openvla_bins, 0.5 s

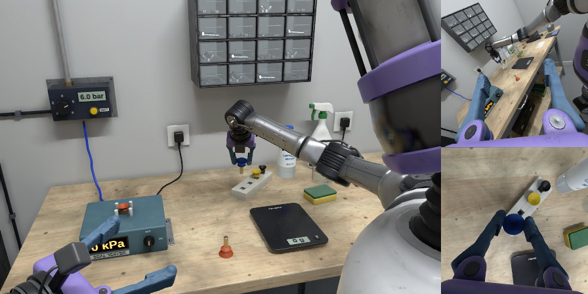R 72 43 1211, 8 66 75, 99 2 -12, 34. L -112 140 480, 60 -23 76, 76 46 -46, 100. Camera 608, -2 -93 -36

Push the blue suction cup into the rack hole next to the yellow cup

151 151 155 128 138 131 63 128 128 128 128 128 128 255
